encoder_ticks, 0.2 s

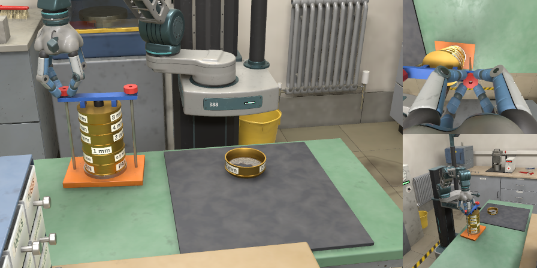R joints 108 -77 37 54 10 90 92, 405 -411 246, 0 0 -100, -69 -73 0, 26, tips 0 -21 157, 24 0 157, 0 24 157, -22 0 157. Torso joints 574. Base. Camera 1612 -211 707, -89 10 -45, 11 99 0
3280,1169,2467,2659,2163,3068,3099,26,0,-21,157,24,0,157,0,24,157,-22,0,157,574,0,0,2048

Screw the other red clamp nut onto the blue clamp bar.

3280,1168,2469,2656,2185,3069,3123,12,0,-5,148,-1,0,144,0,-1,144,2,0,144,574,0,0,2048
